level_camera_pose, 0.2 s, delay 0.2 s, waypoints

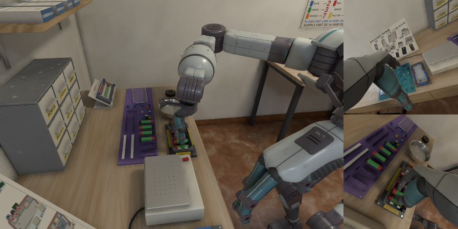R 39 577 670, 6 94 -33, -13 34 93, 13, tips 21 41 153, 34 75 155, 9 75 154. L 193 351 245, 0 100 0, 95 0 31, 119, tips 22 14 152, 30 -130 154, 6 -130 154. Base. Camera 621, 0 56 83, 100 0 0
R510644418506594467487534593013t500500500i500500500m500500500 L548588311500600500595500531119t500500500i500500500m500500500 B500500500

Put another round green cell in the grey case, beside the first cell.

R510644418505594466487534593015t500499500i500501500m500501500
